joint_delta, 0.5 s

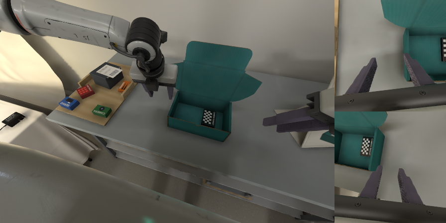R joints 105 73 -96 127 -86 68 56, 429 -226 161, 31 30 -90, 2 -95 -31, 39. L joints 111 39 -110 118 -100 74 86, 480 152 130, 37 3 -93, 10 -99 1, 67. Torso joints 343. Base. Head 17 52. Camera 142 22 485, 59 18 -79, 29 -96 0

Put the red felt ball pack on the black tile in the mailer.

R501499500500500502502500 L536682452522487527452507 B500500500 E499500
